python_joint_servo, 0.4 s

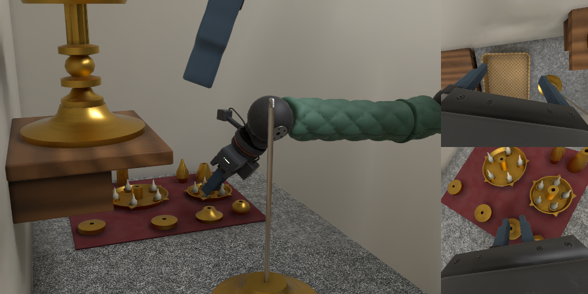R joints -2 25 -9 104 -8 -75 58, 683 -444 831, 47 -41 -78, -66 -75 -1, 21. L joints 51 33 -51 109 42 -102 40, 803 141 1154, 35 5 -93, -19 -97 -13, 110. Torso joints 916. Base. Camera 876 545 1205, -20 -94 -27, -98 21 0
right.servo_j([-0.036, 0.432, -0.158, 1.815, -0.140, -1.302, 1.018])
right.gripper.move(0.021)
left.servo_j([0.883, 0.581, -0.895, 1.894, 0.734, -1.785, 0.705])
left.gripper.move(0.110)
torso.move(0.916)
base.move(0.000, 0.000, 0.000)

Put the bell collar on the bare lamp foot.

right.servo_j([-0.034, 0.421, -0.191, 1.809, -0.210, -1.257, 1.028])
